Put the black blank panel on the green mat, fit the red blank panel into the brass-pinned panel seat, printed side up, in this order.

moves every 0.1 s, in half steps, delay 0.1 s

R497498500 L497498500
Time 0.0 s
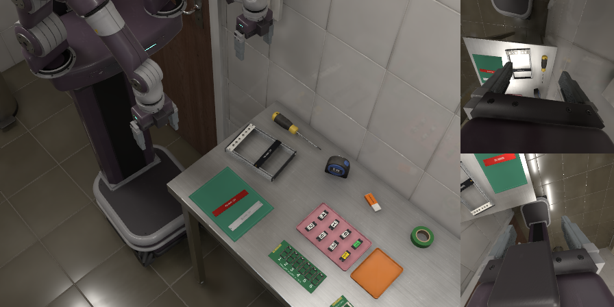C555 R450782461500600500422500438094e412674487 L516775534499600501578500562094e477664555

L499504494500486500500
L502514487500464500500
L505530474500450500500
L510546460498444499460
L512562447498444499460
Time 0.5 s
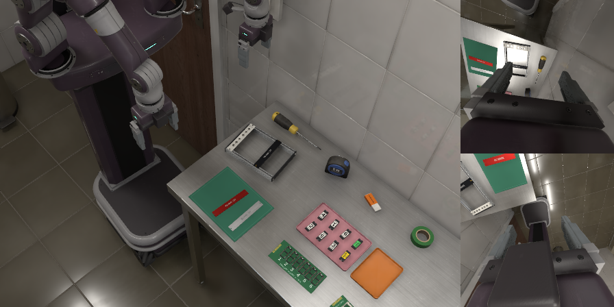C555 R450782461500600500422499438094e412674487 L517779530499600501560500580079e480666552

L515572436498444499474
L517580430498444499500
L517584430498444499500
L516584432498446499500
L516586432497446498500
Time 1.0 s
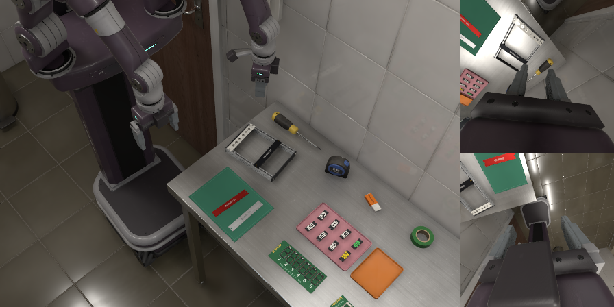C555 R450782461500600500422499438094e412674487 L522799513499600501513499599038e493680537

L516588435497446498500
L517590438497444498500
L515592439497444498500
L513594445497444498500
L511588456497444498500
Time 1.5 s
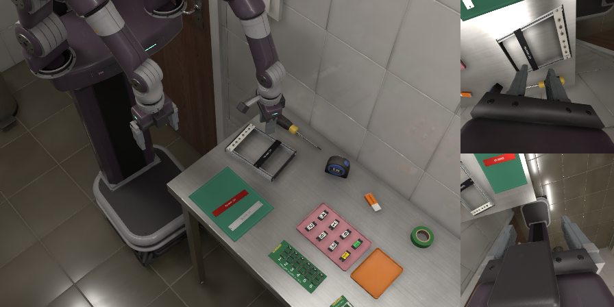C555 R450782461500600500422499438094e412674487 L527823497499600501464499593038e501703522

L508580466497444498500
L506564479497446498500
L502548491498446499500
L498528499498458499500
L497508500498480499500
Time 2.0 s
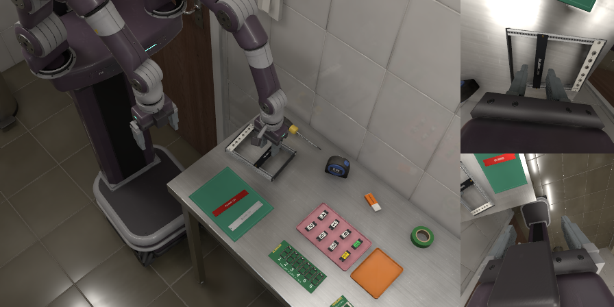C555 R450782461500600500422499438094e412674487 L528841490500600501424499565038e504723516

hold
L499498502
L499498502498500499488
L497504500
L495510504500502500500
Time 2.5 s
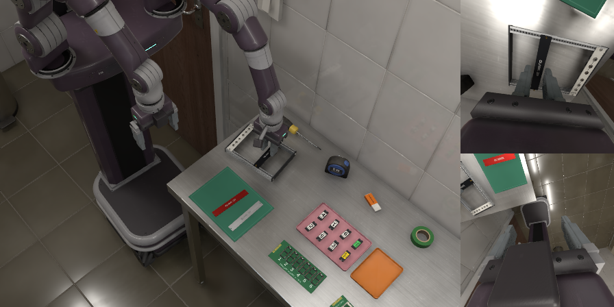C555 R450782461499600500422500438094e412674487 L528841490500600500421500561026e504724516

L495516504
L495518504
L496516502
L496512502
L496508502
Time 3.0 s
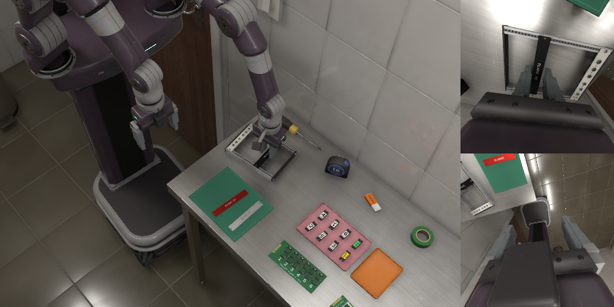C555 R450782461499600500422499438094e412674487 L528846491500600500422500562026e504727515

hold
hold
L500498500500500500489
hold
L497498500
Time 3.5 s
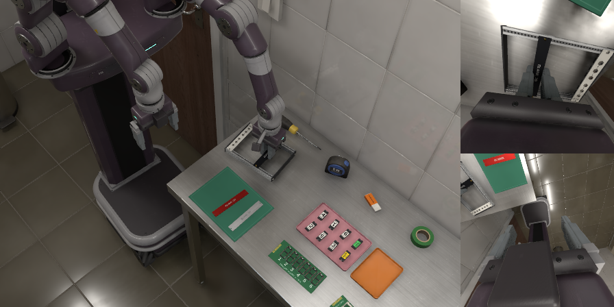C555 R450782461500600500422500438094e412674487 L528847491500600500422500562019e504728515

hold
L499498502500500500495
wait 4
L497496500
L496496502
hold
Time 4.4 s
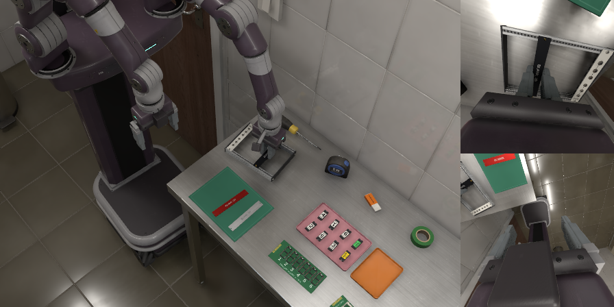C555 R450782461499600500422499438094e412674487 L527846491500600500422500562019e504728515

hold
L498494503
L498488503
L499480502
L494474498500502500490
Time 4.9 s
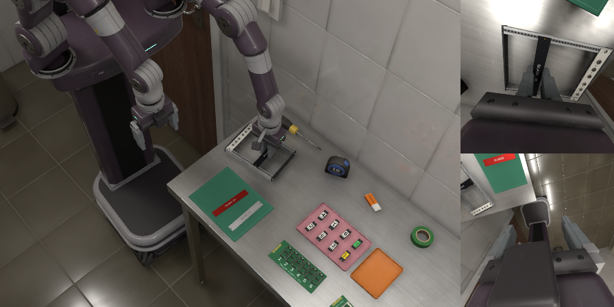C555 R450782461499600500422500438094e412674487 L527845491500600500422500562019e504727515

L480472483498504499500
L461472466500508500500
L439478447500510500500
L426486435500510500500
L419494428500510500500
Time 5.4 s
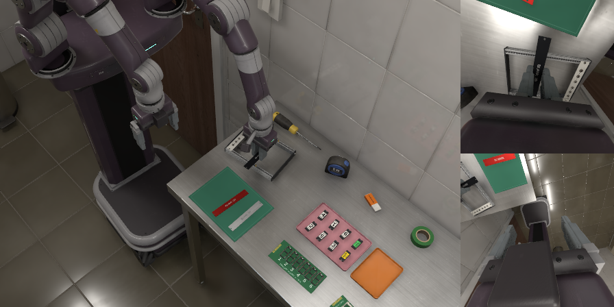C555 R450782461499600500422499438094e412674487 L518839483500600500425500566019e498722512

L418498426499510502500
L416502428499510502500
L418510429499510502500
L426522435499510502500
L438534446497510500500
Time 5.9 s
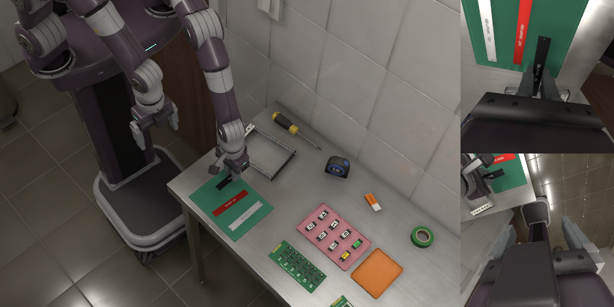C555 R450782461499600500422499438094e412674487 L498840464500600501431500573019e483725501

L461538466497510500500
L481534486497508500500
L492520497
L500506500500502500500
hold
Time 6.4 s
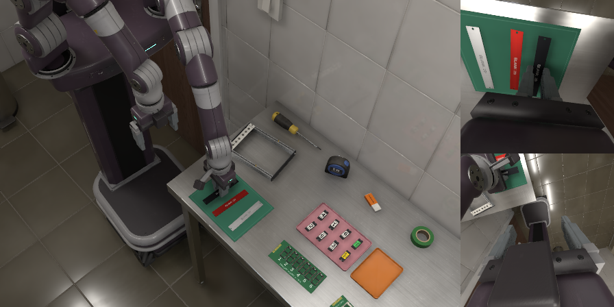C555 R450782461500600500422500438094e412674487 L491848458500600500436500577019e477735497

hold
L499506502
L499512502
L500512503
L500508503
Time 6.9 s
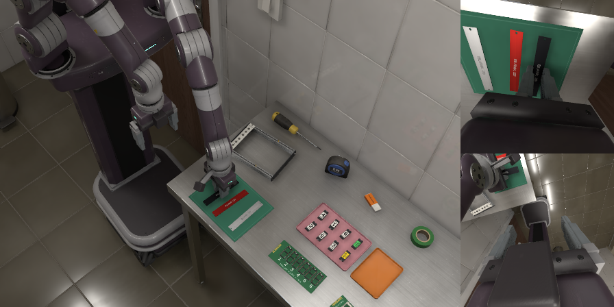C555 R450782461500600500422500438094e412674487 L491850457500600501436500577019e477737497

hold
L499500502498500499510
L499498502498500499505
hold
hold
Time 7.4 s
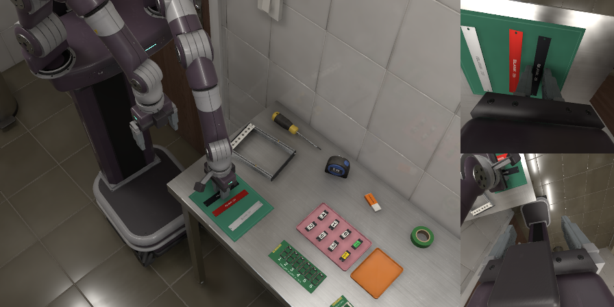C555 R450782461500600500422500438094e412674487 L491851458501600500436500577024e477738497

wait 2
L499492502
L500482500500500500510
L506474492
L513472482
L524480468
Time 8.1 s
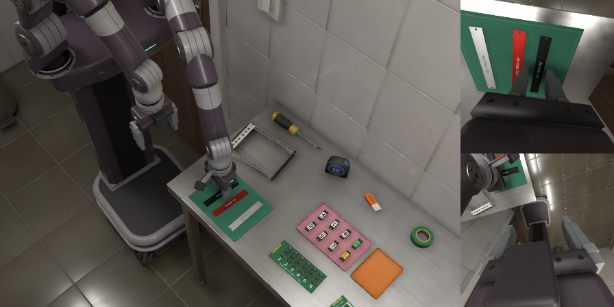C555 R450782461500600500422500438094e412674487 L492847456501600500436501577034e477735497

L531492461
L528504466
L517510478
L507506490
hold
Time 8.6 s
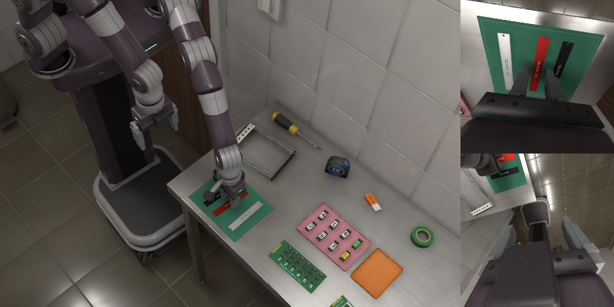C555 R450782460500600500422500438094e412674487 L498847448500600501436500577034e479743497

hold
hold
L498508506500502500492
L497516508
L497518508
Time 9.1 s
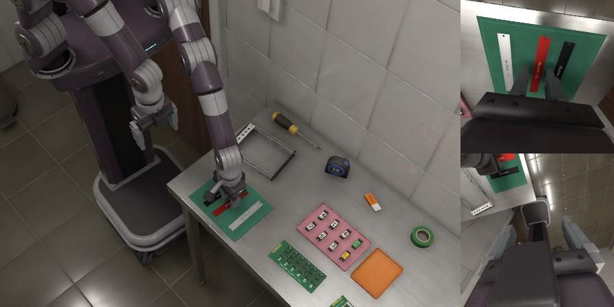C555 R450782461500600500422500438094e412674487 L498849449500600500437500578034e479745497

L498512503
L499506502
hold
L499498502
L499498502500500500489
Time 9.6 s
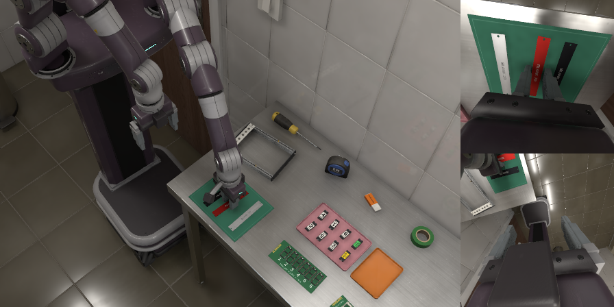C555 R450782461500600500422500438094e412674487 L498851449500600500437500578026e479748497

hold
hold
hold
L499492502
L499482504500500500490
L504464511500496500500
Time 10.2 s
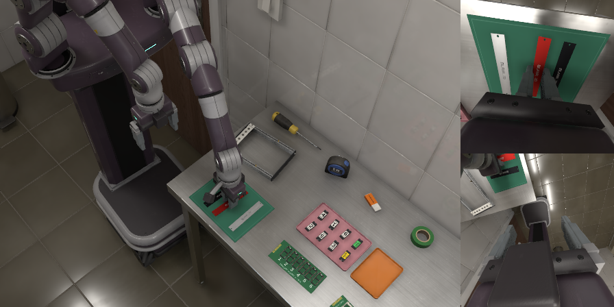C555 R450782461500600500422500438094e412674487 L498850449500600500437500578019e479747497

L512448521500492500500
L531446545500490500500
L549456571500490500500
L562472591502490501500
L567488597502490501500
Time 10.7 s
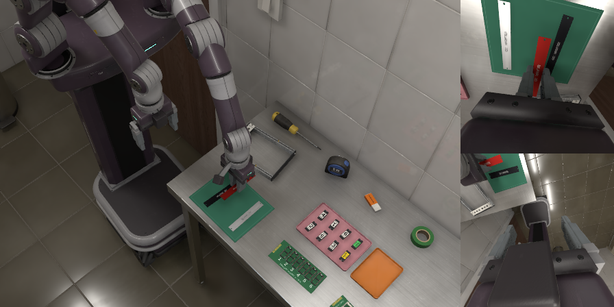C555 R450782461500600500422500438094e412674487 L505840459501600499432501573019e484731500

L569498598502490501500
L569500598501490498500
L564502595501490498500
L557506585503490500500
L542512564503488500500
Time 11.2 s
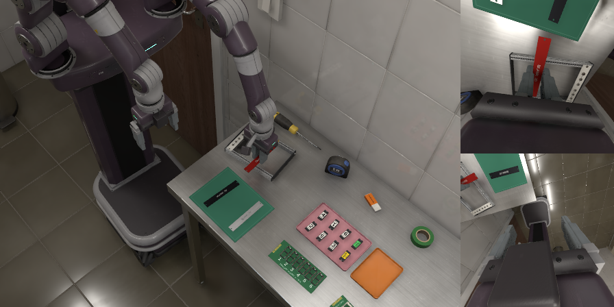C555 R450782461500600500422500438094e412674487 L522839484500600499425500567019e498723511

L526518542501490498500
L512518521501494498500
L504512508
hold
hold
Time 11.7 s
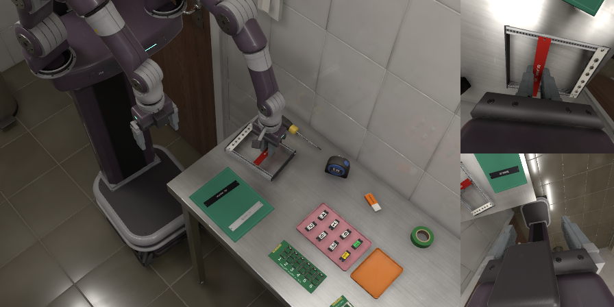C555 R450782461499600500422500438094e412674487 L528843491500600500422500562019e504725516

L497498500
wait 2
L497500500
L496502502
L496504502
L496506502
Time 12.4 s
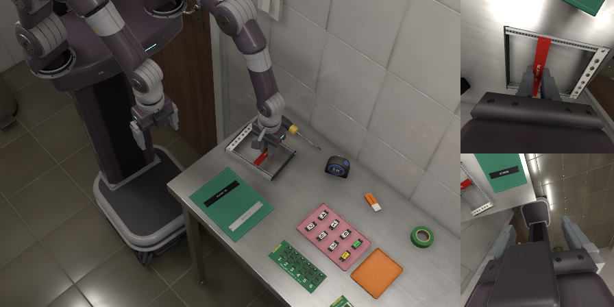C555 R450782461499600500422499438094e412674487 L527844491500600500422500562019e503726516

L497508500
L499508502
L499508502
L499506502
hold
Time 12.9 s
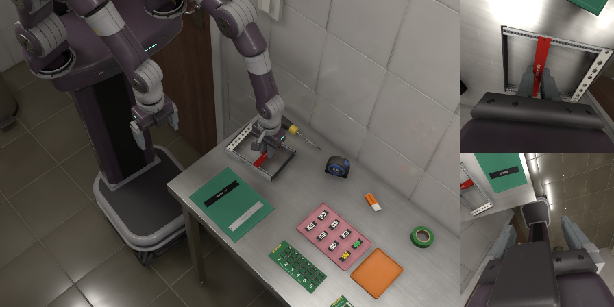C555 R450782461500600500422500438094e412674487 L527846491500600500422500562019e504728516

L497500500
hold
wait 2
L499500502500500500519
hold
hold
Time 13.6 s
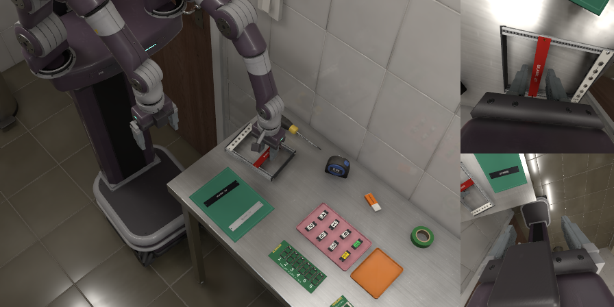C555 R450782461499600500422499438094e412674487 L527847491500600500422500562038e504729515

hold
L497492500
L497482500
L496466502
L495448504
L488432513
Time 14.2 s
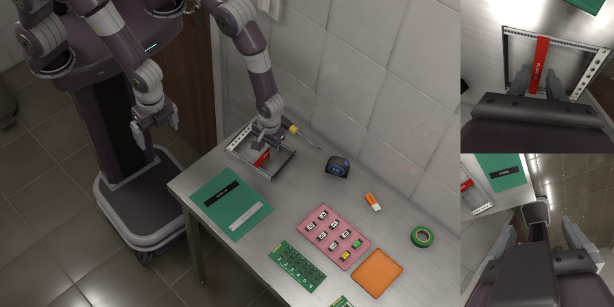C555 R450782461499600500422499438094e412674487 L527844491500600500422500562038e503725516

L478418523
L465414537
L456416542
L454432545
L460448540
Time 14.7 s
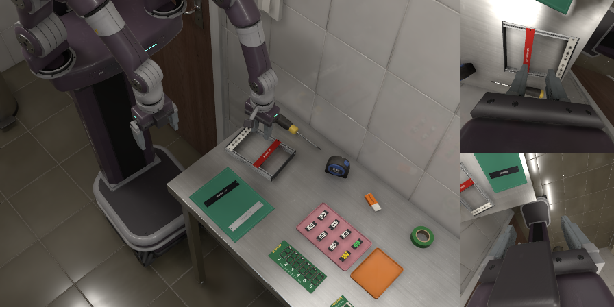C555 R450782461499600500422499438094e412674487 L521824498501600500422501562038e499705520

L471468529
L486486515
hold
hold
L497498500
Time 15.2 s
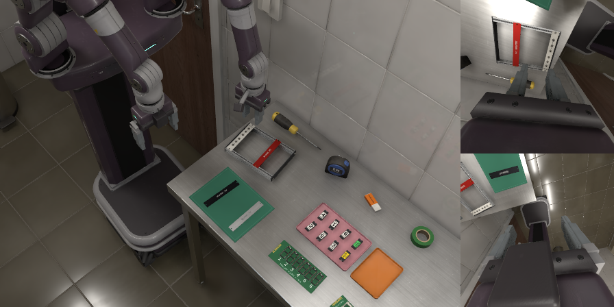C555 R450782461499600500422500438094e412674487 L515817504500600500422500562038e495696524

hold
hold
hold
L497498500
hold
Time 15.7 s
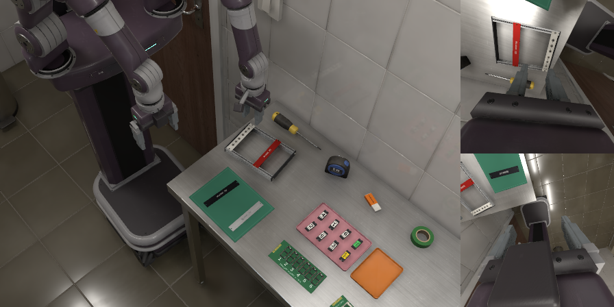C555 R450782461500600500422500438094e412674487 L515817504500600500422500562038e495696524

hold
hold
hold
hold
hold
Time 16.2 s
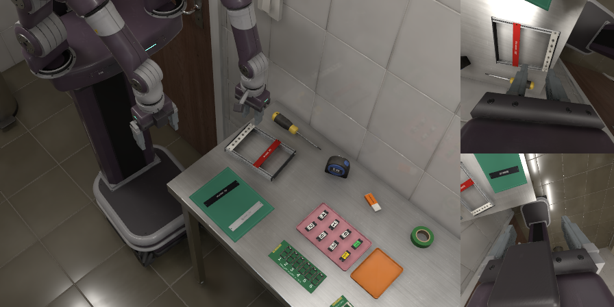C555 R450782461499600500422499438094e412674487 L515817504500600500422500562038e495696524

done
